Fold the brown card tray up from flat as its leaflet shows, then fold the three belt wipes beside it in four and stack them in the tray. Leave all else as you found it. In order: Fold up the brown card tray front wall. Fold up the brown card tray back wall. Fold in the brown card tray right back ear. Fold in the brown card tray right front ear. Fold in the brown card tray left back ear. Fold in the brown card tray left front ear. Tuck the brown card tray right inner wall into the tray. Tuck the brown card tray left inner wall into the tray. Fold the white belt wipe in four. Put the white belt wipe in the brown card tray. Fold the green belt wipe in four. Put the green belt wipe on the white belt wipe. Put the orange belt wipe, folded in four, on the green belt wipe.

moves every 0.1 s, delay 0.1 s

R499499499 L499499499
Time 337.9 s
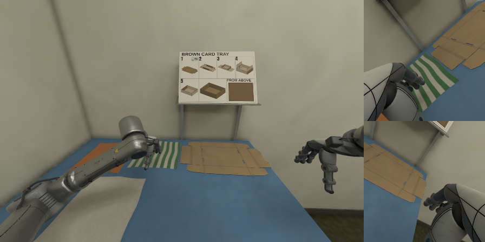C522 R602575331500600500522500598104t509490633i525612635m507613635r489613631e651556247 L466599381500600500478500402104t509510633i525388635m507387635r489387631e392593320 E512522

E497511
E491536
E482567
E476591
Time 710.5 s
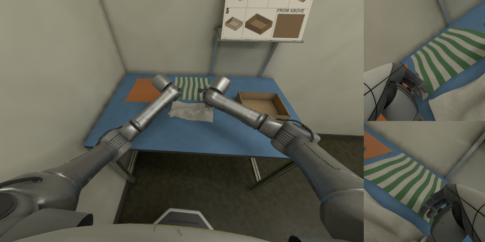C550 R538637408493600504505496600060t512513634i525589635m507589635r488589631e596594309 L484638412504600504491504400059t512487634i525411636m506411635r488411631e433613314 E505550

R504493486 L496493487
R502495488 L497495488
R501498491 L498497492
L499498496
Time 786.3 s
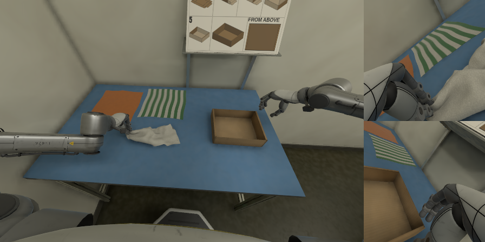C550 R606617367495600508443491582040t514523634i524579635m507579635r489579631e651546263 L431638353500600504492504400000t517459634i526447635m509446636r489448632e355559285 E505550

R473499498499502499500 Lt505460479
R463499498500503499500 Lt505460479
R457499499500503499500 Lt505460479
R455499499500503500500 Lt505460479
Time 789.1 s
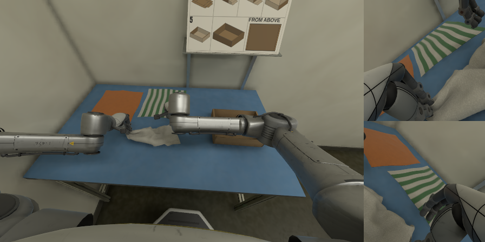C550 R482632363500600500471500596045t514520634i524582635m507582635r489582631e575592318 L431638353500600504492504400000t517459634i526447635m509446636r489448632e355559285 E505550

R492513501 Lt505460479
Lt505460479
R501500499 Lt505460479
Lt505460479
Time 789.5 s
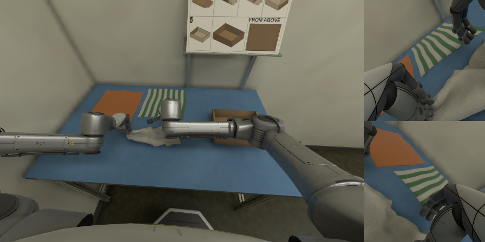C550 R478637363500600501471499596045t514520634i524582635m507582635r489582631e573593317 L431638353500600504492504400000t517459634i526447635m509446636r489448632e355559285 E505550

Lt505460479
Lt505460479
Lt505460479
R503499499 Lt505460479
Lt505460479
R502499500 Lt505460479
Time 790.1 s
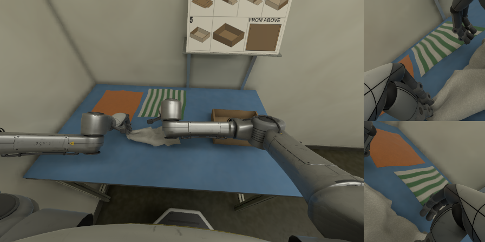C550 R479637363500600501471499596045t514520634i524582635m507582635r489582631e574593317 L431638353500600504492504400000t517459634i526447635m509446636r489448632e355559285 E505550

Lt505460479
R501499499 Lt505460479
Lt505460479
R502501499 Lt505460479
R503504501 Lt505460479
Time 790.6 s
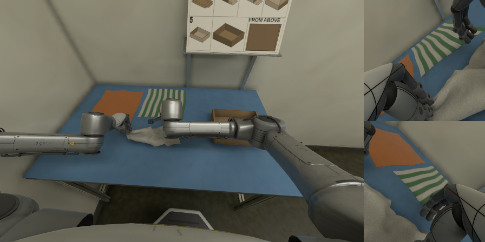C550 R479637364500600501471499596045t514520634i524582635m507582635r489582631e574593317 L431638353500600504492504400000t517459634i526447635m509446636r489448632e355559285 E505550

R504507502 Lt505460479
R504509502 Lt505460479
R503511501 Lt505460479
R503511501 Lt505460479
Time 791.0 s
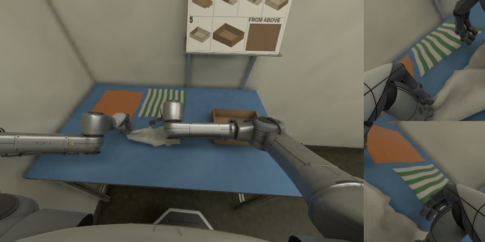C550 R480641365500600501471499596045t514520634i524582635m507582635r489582631e574595316 L431638353500600504492504400000t517459634i526447635m509446636r489448632e355559285 E505550

R502511500 Lt505460479
R501511499 Lt505460479
R501509499 Lt505460479
R501506499 Lt505460479
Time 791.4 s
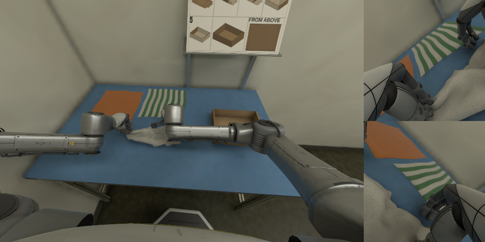C550 R481646365500600501471499596045t514520634i524582635m507582635r489582631e574598314 L431638353500600504492504400000t517459634i526447635m509446636r489448632e355559285 E505550

Lt505460479
Lt505460479
R501500499 Lt505460479
Lt505460479
Lt505460479
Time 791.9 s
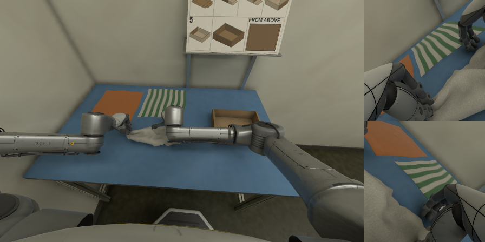C550 R481647365500600501471499596045t514520634i524582635m507582635r489582631e574598314 L431638353500600504492504400000t517459634i526447635m509446636r489448632e355559285 E505550

Rt500502500i500499500m500499500r500499500 Lt505460479
Rt501505500i500495500m500495500r500495500 Lt505460479
Lt505460479
Rt501505500i500495500m500495500r500495500 Lt505460479
Rt501505500i500495500m500495500r500495500 Lt505460479
Rt501505500i500495500m500495500r500495500 Lt505460479
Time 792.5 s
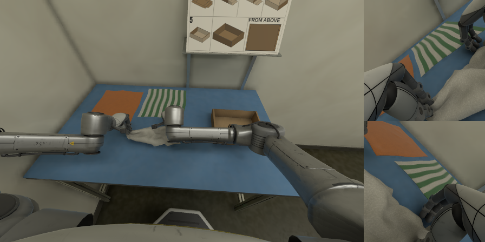C550 R481647365500600501471499596037t514523634i524576635m507576635r489576631e574598314 L431638353500600504492504400000t517459634i526447635m509446636r489448632e355559285 E505550

Rt501505500i500495500m500495500r500495500 Lt505460479
Rt501506500i500495500m500495500r500495500 Lt505460479
Rt501506500i500495500m500495500r500495500 Lt505460479
Rt501507500i500495500m500495500r500495500 Lt505460479
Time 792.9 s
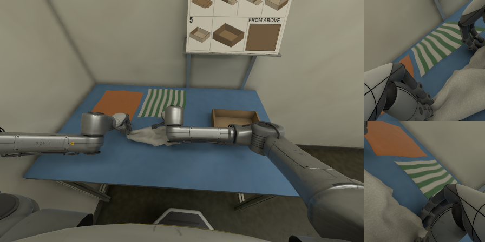C550 R481647365500600501471499596028t514525635i524569636m507569635r489569631e574598314 L431638353500600504492504400000t517459634i526447635m509446636r489448632e355559285 E505550

Rt501508500i500495500m500495500r500495500 Lt505460479
Rt501508499i500495500m500495500r500495500 Lt505460479
Rt502509499i500494500m500495500r500495500 Lt505460479
Rt501508499i500494500m500495500r500495500 Lt505460479
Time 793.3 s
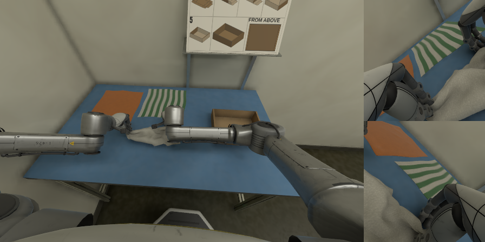C550 R481647365500600501471499596016t515531635i525563636m507563636r489563631e574598314 L431638353500600504492504400000t517459634i526447635m509446636r489448632e355559285 E505550

Rt501507500i500494500m500495500r500495500 Lt505460479
Rt501507500i500494500m500494500r500495500 Lt505460479
Rt500503499i500494499m500494499r500495500 Lt505460479
Ri500494498m500493499r500495500 Lt505460479
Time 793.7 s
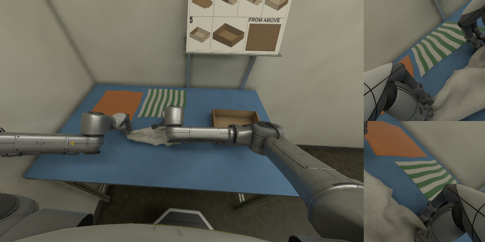C550 R481647365500600501471499596005t516535635i525556636m507558636r489557631e574598314 L431638353500600504492504400000t517459634i526447635m509446636r489448632e355559285 E505550

Rt501508498m500498499r500495500 Lt505460479
Rt502517496i499495498m499497498 Lt505460479
Rt503524493i497492497m499495496 Lt505460479
Rt503524492i497490496m499493496 Lt505460479
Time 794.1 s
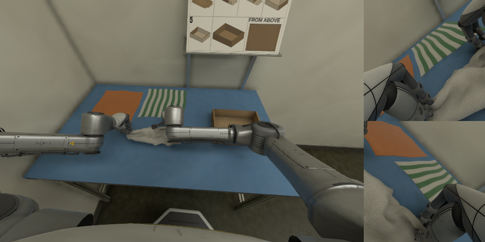C550 R481647365500600501471499596001t516538635i525553635m506556636r489551631e574598314 L431638353500600504492504400000t517459634i526447635m509446636r489448632e355559285 E505550

Rt502522492 Lt505460479
Rt502522492i497488495 Lt505460479
Rt502522492 Lt505460479
Rt502522492 Lt505460479
R501500500t502522492 Lt505460479
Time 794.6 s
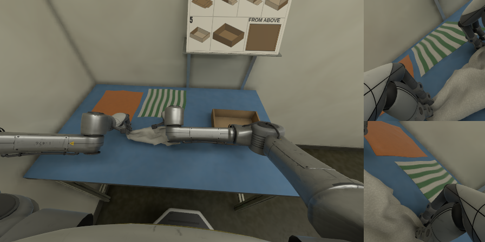C550 R481647365500600501471499596000t517540635i524555636m506556635r489551631e574598314 L431638353500600504492504400000t517459634i526447635m509446636r489448632e355559285 E505550

Rt502521492 Lt505460479
Rt502521492 Lt505460479
Rt502521492i498487495 Lt505460479
Rt502521492 Lt505460479
Rt502522492m500493497 Lt505460479
R501500500t502522492 Lt505460479
Rt502522492 Lt505460479
Rt502522492 Lt505460479
Rt502522492 Lt505460479
Rt502522492 Lt505460479
Rt502522492 Lt505460479
R501500500t502522492 Lt505460479
Rt502522492 Lt505460479
Rt502522492 Lt505460479
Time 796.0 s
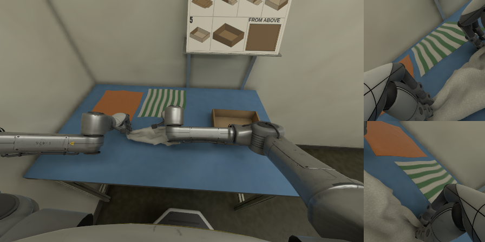C550 R481647366500600501471499596000t517540635i525554636m506555636r489551631e574598314 L431638353500600504492504400000t517459634i526447635m509446636r489448632e355559285 E505550

Rt502522492 Lt505460479
Rt502522492 Lt505460479
Rt502522492 Lt505460479
Rt502522492 Lt505460479
Rt502522492 Lt505460479
R502495498500502500500t502522492e500496503 L500495500t505460479
R503489495500503500500t502522492 L498491501500499500500t505460479
R505482492501505500500t502522492 L497486502t505460479
R506477490501507500500t502522492 L496482502500498500500t505460479
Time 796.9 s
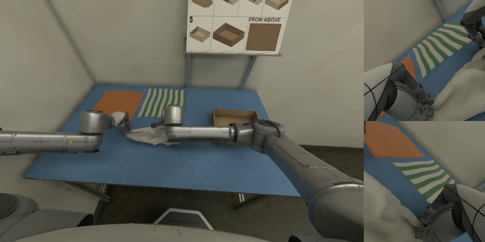C550 R482643364499600501475498597000t517540635i525554636m506555636r489551631e575597315 L430635353500600503492504400000t517459634i526447635m509446636r489448632e355556284 E505550

R506475489501507500500t502522492 L497480501500497500500t505460479
R506475490501507500500t502522492 L498480501500497500500t505460479e500485502
R506475490501507500500t502522492 L499480501t505460479
R506475489501507500500t502522492 L500480500t505460479
